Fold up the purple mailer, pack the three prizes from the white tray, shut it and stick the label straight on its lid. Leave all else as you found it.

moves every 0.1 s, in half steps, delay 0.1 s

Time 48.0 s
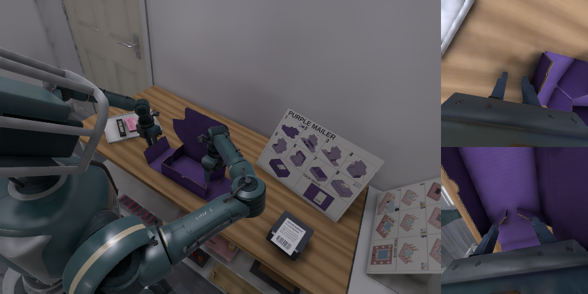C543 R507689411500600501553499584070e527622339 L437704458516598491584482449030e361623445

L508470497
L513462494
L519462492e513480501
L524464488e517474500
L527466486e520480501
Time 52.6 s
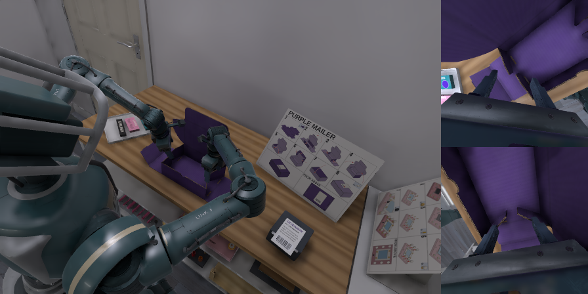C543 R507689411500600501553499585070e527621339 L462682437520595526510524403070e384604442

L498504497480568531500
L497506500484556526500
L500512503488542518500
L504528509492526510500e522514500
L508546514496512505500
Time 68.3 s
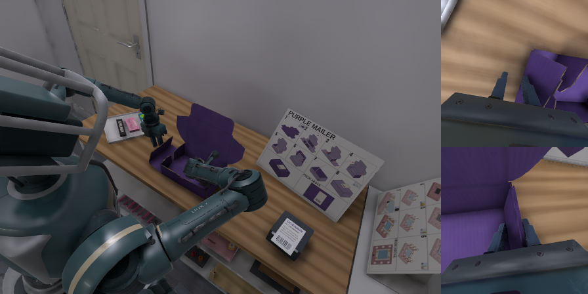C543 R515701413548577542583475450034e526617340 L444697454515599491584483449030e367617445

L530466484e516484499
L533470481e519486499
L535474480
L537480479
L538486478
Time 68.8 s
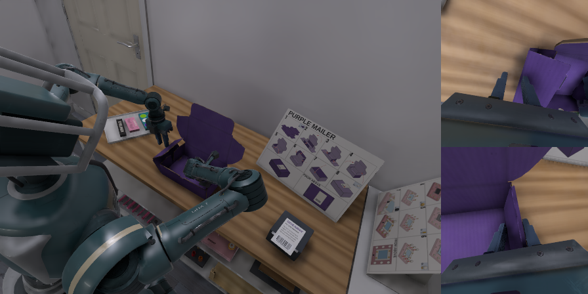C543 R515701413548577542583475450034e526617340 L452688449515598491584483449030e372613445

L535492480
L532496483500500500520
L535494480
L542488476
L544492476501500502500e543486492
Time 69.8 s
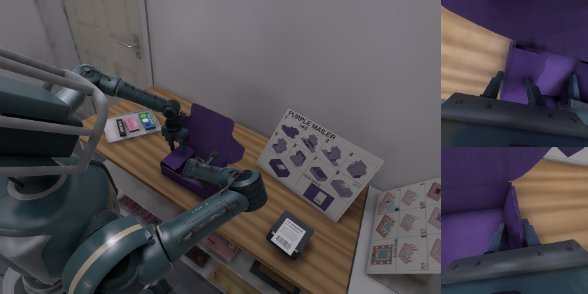C543 R515701413548577542583475450034e526617340 L468690439509600496585491448043e392611442

L493536515540498499500
L496528515546500492486
L496522515549502490500e509504499
L495520518551502489500e511520502
L494522519551504489497e512530504
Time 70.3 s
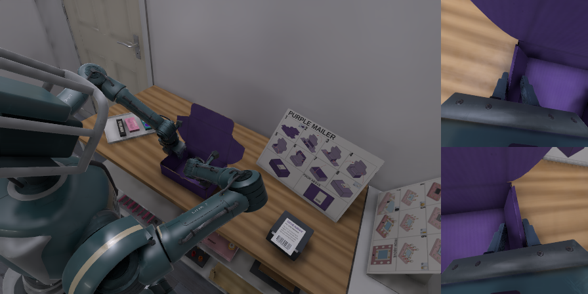C543 R515700413548577542583475450034e526617340 L468697442515592536585507448027e397609440

L494518519548504491503e520534501
L491520516534502500500e523534498
L491520511518500512500e522524497
Le515514497
L493508507502498506500
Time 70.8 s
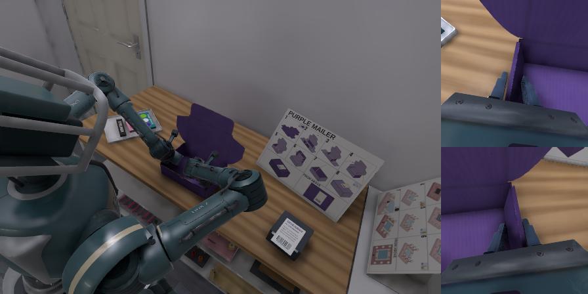C543 R515701413548577542583475450034e526617340 L467700444519577561584521449031e401616440

hold
hold
hold
hold
hold
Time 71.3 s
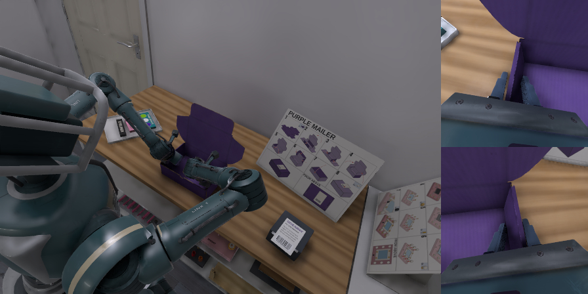C543 R515701413548577542583475450034e526617340 L466700444518577562584521449030e402616440

hold
hold
R511508502 L497506507501500504503
R512504504 L498506511502500506500
R518500502 L495504513503500505500
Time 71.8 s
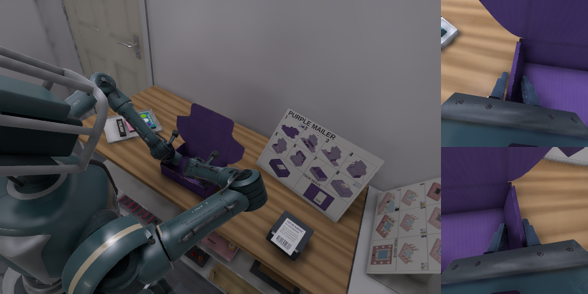C543 R515700414548577542583475450034e526617340 L466700445517577562583522449034e402616440

R519498496 L488504514503500505500
R523496491 L481502515
R525498490e513508481 L479500515e477510509
R526498489500502497497e516514477 L477500516e474516511
R525498487e516514477 L477500516e474516511
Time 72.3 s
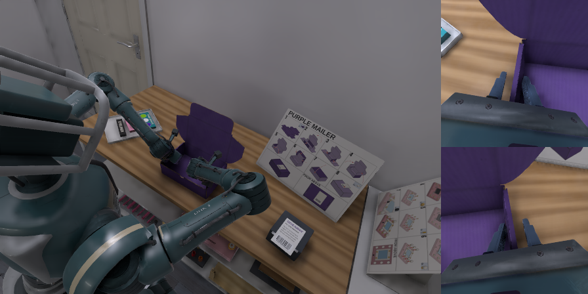C543 R517699413547577543584476451035e527617337 L465699446516576562582524449035e401616441

R528500488 L481502515502498503500
R526504489 L481506515
R526512489 L481514515
R525520490 L480522514
R525528490 L482530513
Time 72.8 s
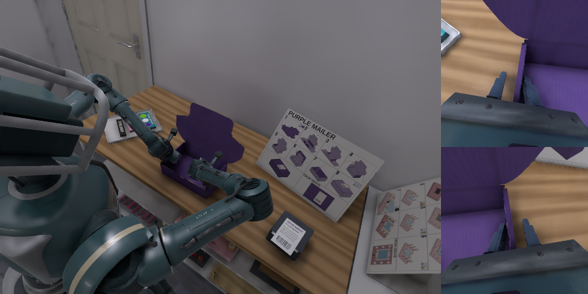C543 R517699413546577545584478451034e529619335 L464699446518577562582522448036e398618442

R520534491 L484536511
R517536493 L489538508
R512540496 L492540506
R509542499 L497542502
R506544501 L501544502
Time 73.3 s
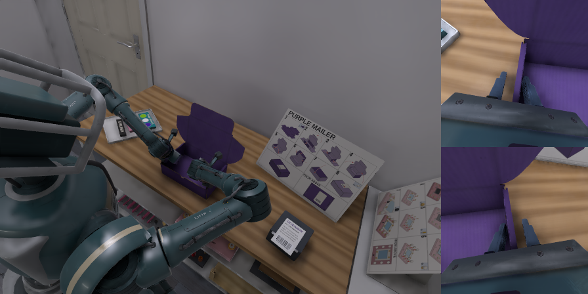C543 R517700413546577544584477451032e529620335 L465701446518577561582522448034e398620442

R504542502 L503544500
R501542504 L506542501
hold
R499540506 L504540502
R499540506 L504540502
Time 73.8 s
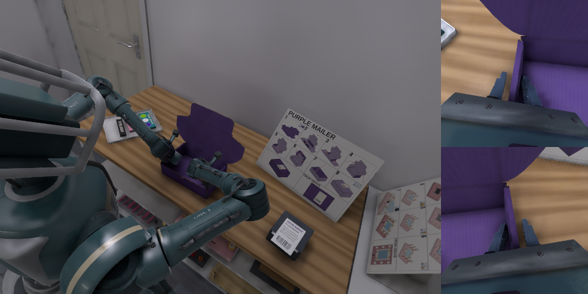C543 R517701413546578542584476451032e528621337 L466701445517579560582523447033e399621442

R501536504 L502536503
R506518501 L499518506
R507498500 L496498508
R510494500e500494503 L494494509e507492495
Re496494505
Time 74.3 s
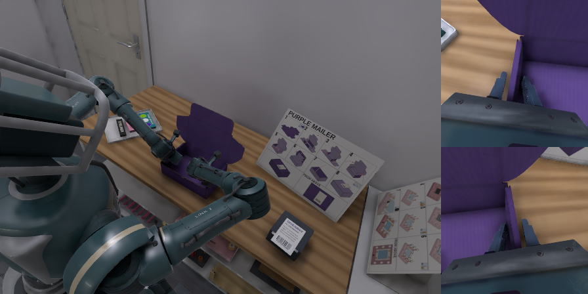C543 R517700413547578541584476451032e528620337 L466701445515578560582524448033e399620442

R506500501
hold
hold
R510500498 L493502507
R517498496 L485498513
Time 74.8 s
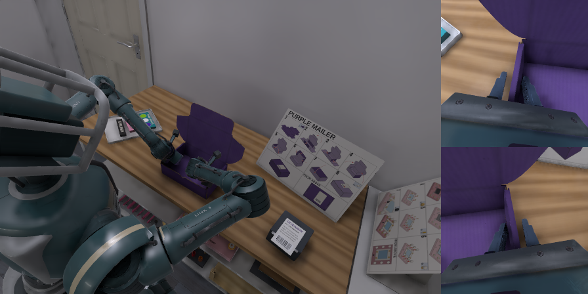C543 R517700413549576542583475450032e528619337 L465700446515576563582525449033e400619441

R520498493 L481500515
R523498491 L480500517
R522504490 L481506515
R522512490 L483514514
R523520491 L483522514
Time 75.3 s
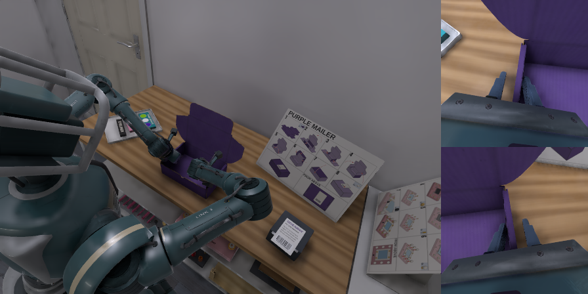C543 R517699413547577544584477451034e529619335 L464700447518576562582523448035e397619442

R521524492 L485528513
R519530492 L486532512
R517534493495504493500 L488536511
R517534493 L488536511
hold
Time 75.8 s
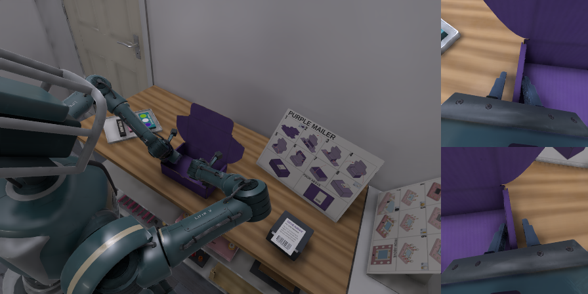C543 R517700414547576545584477451033e529620336 L465700447519577562582522448035e397620442

hold
hold
hold
hold
hold
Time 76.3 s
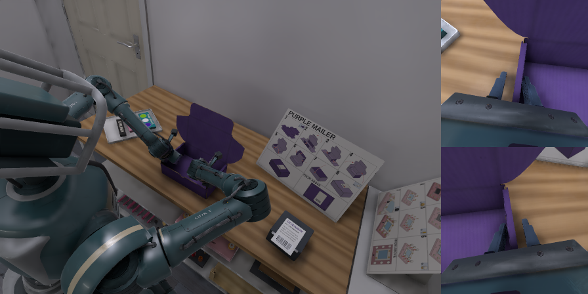C543 R517700414547577544584477451033e529621336 L465701447518577561582522448034e398620442

hold
R514534495 L492534510
R510536498 L497536507
R507538500 L501536504
R504538502 L502538503
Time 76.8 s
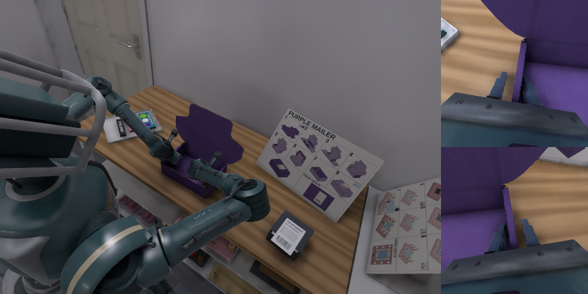C543 R517701414547577544584477451032e529621336 L465701447517577561582523448034e398621442

R501538504 L504538502
R499538506 L506538501
L507538503
hold
R501536504
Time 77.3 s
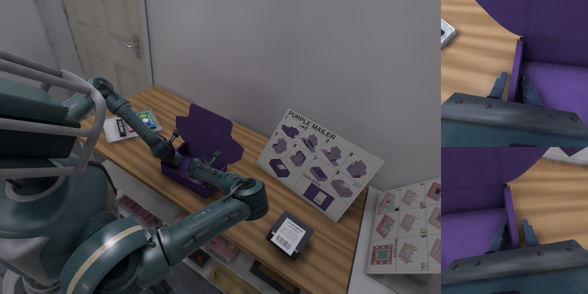C543 R517701414547578542584476451032e528621337 L466702446516578560582523447033e399621442

hold
hold
hold
R502524503 L502524506e520508493
R502514503 L499514506
R505504504e494498509 L499504506
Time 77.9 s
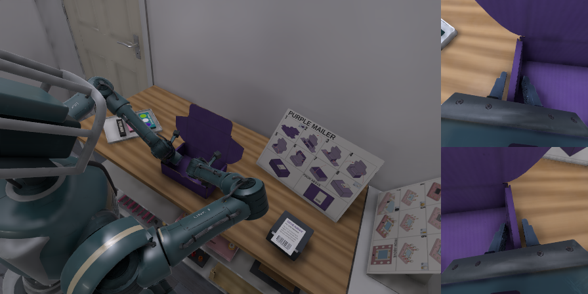C543 R516701414547578542584475451032e528621337 L466702446516578560582524447033e400621442

R507494503 L497496507
R506494501 L497494507
R504498502
hold
L501502502
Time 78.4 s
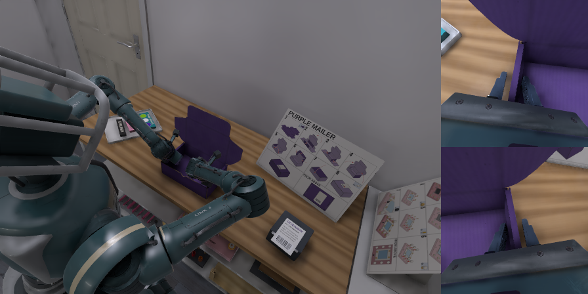C543 R517700414549576542583474450032e528620338 L465701446515577563582526449033e400620441

hold
hold
R499502498
R500502497
hold
hold
